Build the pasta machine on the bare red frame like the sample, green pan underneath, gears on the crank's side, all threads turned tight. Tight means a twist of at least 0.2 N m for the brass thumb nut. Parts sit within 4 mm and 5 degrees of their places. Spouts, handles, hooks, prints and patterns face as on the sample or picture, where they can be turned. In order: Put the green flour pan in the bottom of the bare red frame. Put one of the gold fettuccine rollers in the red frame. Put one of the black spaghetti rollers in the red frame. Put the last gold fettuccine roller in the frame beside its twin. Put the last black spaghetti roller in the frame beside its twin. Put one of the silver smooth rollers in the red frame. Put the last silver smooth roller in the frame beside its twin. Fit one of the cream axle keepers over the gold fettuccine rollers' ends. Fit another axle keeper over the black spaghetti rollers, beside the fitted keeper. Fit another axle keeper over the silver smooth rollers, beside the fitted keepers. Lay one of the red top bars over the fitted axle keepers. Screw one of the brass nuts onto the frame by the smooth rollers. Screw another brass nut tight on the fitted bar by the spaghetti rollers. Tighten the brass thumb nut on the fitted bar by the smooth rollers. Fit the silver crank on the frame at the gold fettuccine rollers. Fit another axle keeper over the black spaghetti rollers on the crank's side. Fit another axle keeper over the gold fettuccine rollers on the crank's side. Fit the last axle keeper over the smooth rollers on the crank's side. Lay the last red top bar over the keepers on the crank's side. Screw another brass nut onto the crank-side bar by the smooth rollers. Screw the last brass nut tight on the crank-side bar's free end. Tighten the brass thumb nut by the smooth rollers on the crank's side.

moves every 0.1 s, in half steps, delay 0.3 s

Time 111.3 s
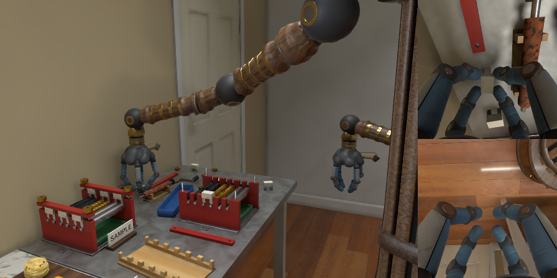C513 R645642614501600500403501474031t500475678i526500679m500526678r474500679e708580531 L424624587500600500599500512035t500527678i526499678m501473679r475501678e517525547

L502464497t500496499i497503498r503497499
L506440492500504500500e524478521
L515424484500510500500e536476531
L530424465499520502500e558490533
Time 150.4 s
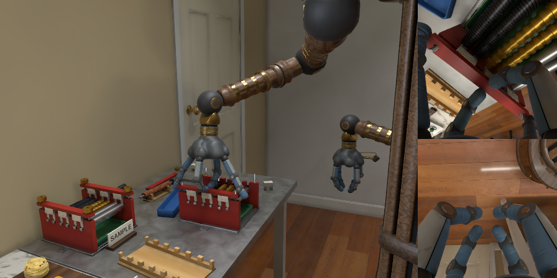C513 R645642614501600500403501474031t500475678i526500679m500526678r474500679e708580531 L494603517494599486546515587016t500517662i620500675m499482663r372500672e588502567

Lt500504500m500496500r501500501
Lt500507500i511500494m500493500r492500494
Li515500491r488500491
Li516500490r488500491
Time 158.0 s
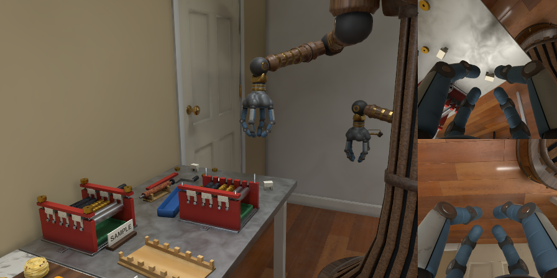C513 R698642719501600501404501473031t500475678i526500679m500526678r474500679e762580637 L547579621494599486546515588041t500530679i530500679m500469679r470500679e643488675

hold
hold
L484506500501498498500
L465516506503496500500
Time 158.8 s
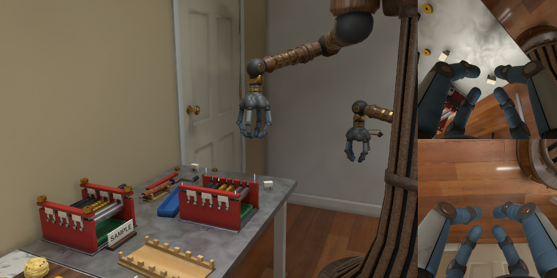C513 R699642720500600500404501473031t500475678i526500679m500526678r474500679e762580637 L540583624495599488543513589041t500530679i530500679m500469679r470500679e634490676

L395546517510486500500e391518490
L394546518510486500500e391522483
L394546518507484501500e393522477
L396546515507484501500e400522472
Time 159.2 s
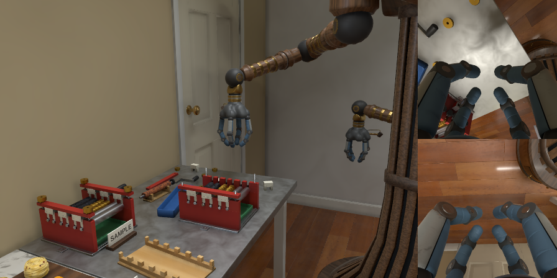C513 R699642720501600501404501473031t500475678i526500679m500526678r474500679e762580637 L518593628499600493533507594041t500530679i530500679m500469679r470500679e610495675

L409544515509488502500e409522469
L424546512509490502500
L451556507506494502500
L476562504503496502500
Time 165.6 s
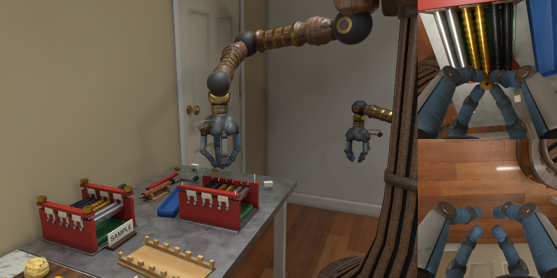C513 R698642720501600501404501473031t500475678i526500679m500526678r474500679e762580637 L507588543500600501406500467020t500519678i520500678m500480678r481500678e536484636

L523478396500432500500e448486414
L521480405498438499500
L519484418498446499500
L513500441497460500500
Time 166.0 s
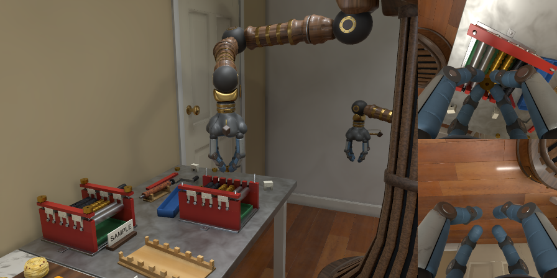C513 R698642720501600501404501473031t500475678i526500679m500526678r474500679e762580637 L512584520500600501436501423020t500519678i520500678m500480678r481500678e523481616

L510516462499476502500
L505526481500488500500
L503528492t500495497i492500496m501507497r509501495
L503518500
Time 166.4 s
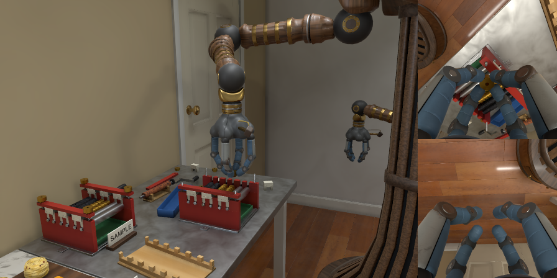C513 R698642720501600501404501474031t500475678i526500679m500526678r474500679e762580637 L514584506500600501463501407020t500519678i520500678m500480678r481500678e517481604

hold
hold
hold
hold
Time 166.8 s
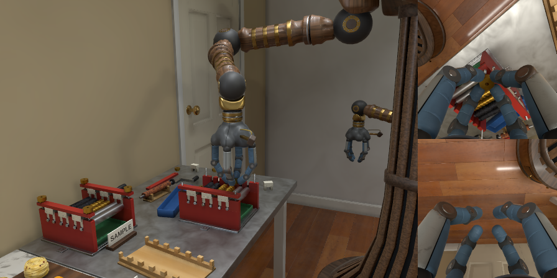C513 R698642720501600501404501473031t500475678i526500679m500526678r474500679e762580637 L514588505500600501465501407020t500520678i521500678m500479678r481500678e517484602

hold
L502498501
L503498502e501494506
Le500496503
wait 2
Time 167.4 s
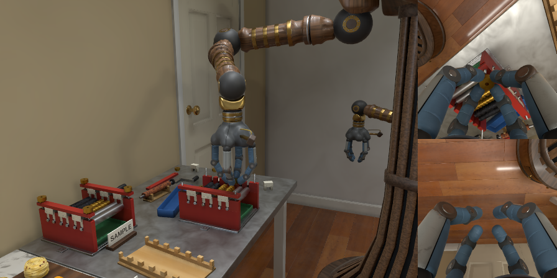C513 R698642720501600501404501473031t500475678i526500679m500526678r474500679e762580637 L514588505500600501464501407020t500520677i521500678m500479678r481500678e517484603

hold
L503500500
L506504499
L506508499
L504510501499500502500
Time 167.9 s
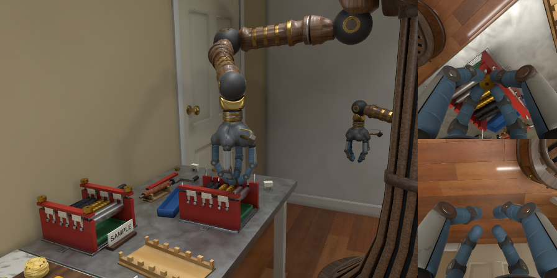C513 R698642720501600501404501473031t500475678i526500679m500526678r474500679e762580637 L514588505500600501464501407020t500520677i521500678m500479678r481500678e517484603

L504508501
L506508499
L506510499
L504510501
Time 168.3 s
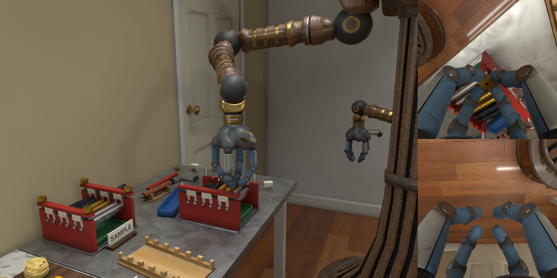C513 R698642720501600501404501473031t500475678i526500679m500526678r474500679e762580637 L515591505500600500464500407020t500520677i521500678m500479678r481500678e517486603

L503508500
L503508500
L503508500
L503508500
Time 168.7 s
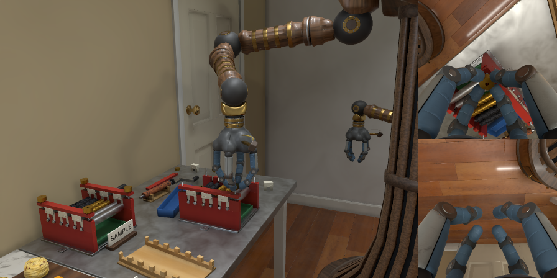C513 R698642720501600501404501473031t500475678i526500679m500526678r474500679e762580637 L515593505500600500464500407020t500520677i521500678m500479678r481500678e517487603

L503508500
L503508500e500500500
L503504500
Li491500496m500509496
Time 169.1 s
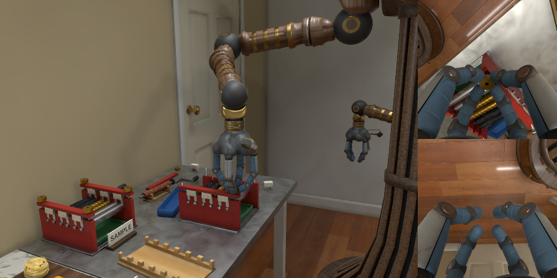C513 R698642720501600501404501473031t500475678i526500679m500526678r474500679e762580637 L515596506500600500464500407020t500519677i521500678m500479678r481500678e518489603

Lt500493497i489500495m500510495r510500495
Li488500494m500511494r512500494
L503502500500508500500t500491496i486500493m500513493r514501493
L503500500500544500500t500490495i485500492m500514492r515501492
L503500500500580500500m500515492e509530512
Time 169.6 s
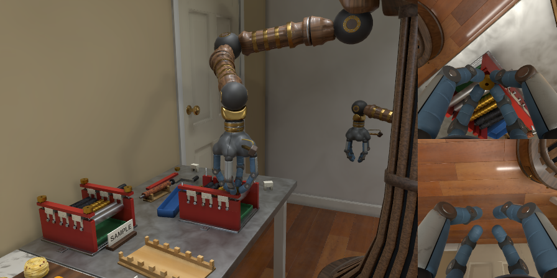C513 R699642720501600501404501473031t500475678i526500679m500526678r474500679e762580637 L515596506500600500464500407020t500519677i520500678m500480678r481500678e517488602

L501500498500594500500
L501500498500598500500
L504500498499600502500e513538513
L504500498499600502500
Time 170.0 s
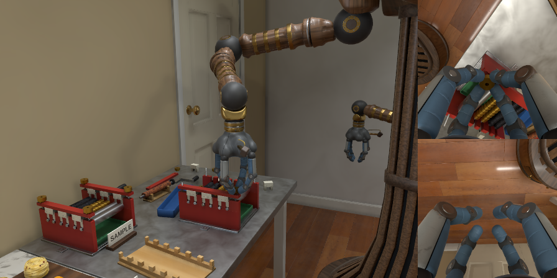C513 R698642720501600501404501473031t500475678i526500679m500526678r474500679e762580637 L515596506500600500430500428019t500519678i520500678m500480678r481501678e519494604

L502500497500598500500
L502500497500598500500e515542507
L502500497500598500500m502515492r516500491
L502500497500600500500
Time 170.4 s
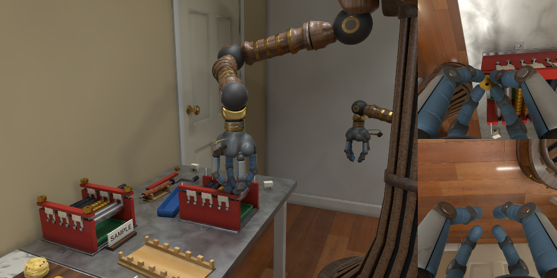C513 R698642720501600501404501473031t500475678i526500679m500526678r474500679e762580637 L515596506500600499400500496019t500519678i520500678m499480678r481501678e522503607

L501498498500600500500e519546505
L502500497500598500500
L502500497500600500500
L502498497500602500500e524550501
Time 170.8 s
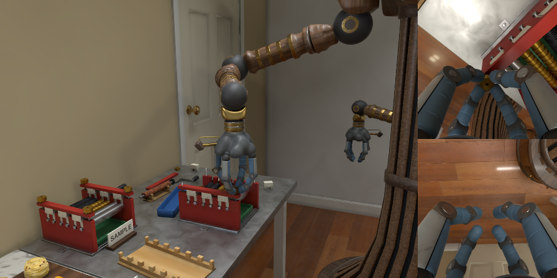C513 R699642720501600501404501473031t500475678i526500679m500526678r474500679e762580637 L515596506500600500424500565019t500519678i520500678m499480678r481501678e526513608

L502500497500602500500
L501500496500604500500
L500498497500604500500e528554494
L501500498502604501500
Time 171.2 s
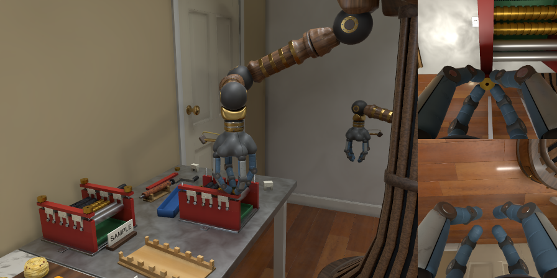C513 R698642720501600501404501473031t500475678i526500679m500526678r474500679e762580637 L515596506500600500490500600019t500519678i520500678m500480678r481501678e531524608

L501500498502604501500t500489494i486500493m501513493r516498491
L500498497499604502500e537558486
L501498498499604502500
L501500498500604500500
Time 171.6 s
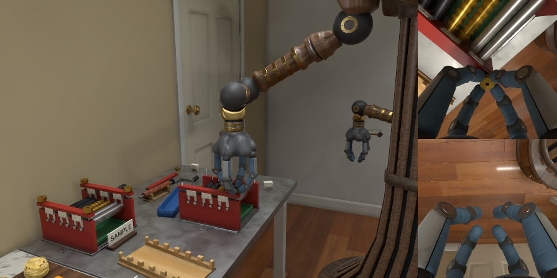C513 R698642720501600501404501473031t500475678i526500679m500526678r474500679e762580637 L516596506500600500564500577019t500519678i520500678m500480677r481501678e538537606

L501500498500604500500e541556474
L501498498502604501500
L501498498502602501500
L501498498500602500500e543552465
